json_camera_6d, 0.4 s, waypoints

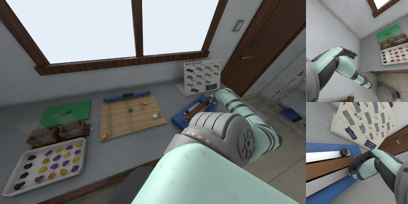R 434 14 798, -4 69 72, 31 -67 67, 20, tips 13 22 105, 20 54 106, 5 54 105. L -496 140 -18, -4 69 72, 79 47 -40, 81, tips 13 10 103, 18 -89 104, 3 -90 105. Base. Head -52 44. Camera 1450, 4 -70 -72
{"right": {"position": [0.434, 0.014, 0.798], "rotation": [-0.949, -0.252, 0.189, 0.312, -0.674, 0.670], "gripper": 0.020, "thumb": [0.013, 0.022, 0.105], "index": [0.020, 0.054, 0.106], "middle": [0.005, 0.054, 0.105]}, "left": {"position": [-0.496, 0.140, -0.018], "rotation": [0.617, -0.547, 0.565, 0.785, 0.468, -0.405], "gripper": 0.081, "thumb": [0.013, 0.010, 0.103], "index": [0.018, -0.089, 0.104], "middle": [0.003, -0.090, 0.105]}, "base": [0.000, 0.000, 0.000], "head": [-0.906, 0.767]}

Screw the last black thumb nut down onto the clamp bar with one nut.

{"right": {"position": [0.434, 0.021, 0.803], "rotation": [-0.681, -0.545, 0.489, 0.731, -0.463, 0.502], "gripper": 0.005, "thumb": [0.013, 0.029, 0.103], "index": [0.020, 0.049, 0.105], "middle": [0.005, 0.052, 0.104]}, "left": {"position": [-0.496, 0.140, -0.018], "rotation": [0.617, -0.548, 0.565, 0.786, 0.466, -0.407], "gripper": 0.081, "thumb": [0.013, 0.010, 0.103], "index": [0.018, -0.089, 0.104], "middle": [0.003, -0.090, 0.105]}, "base": [0.000, 0.000, 0.000], "head": [-0.906, 0.767]}
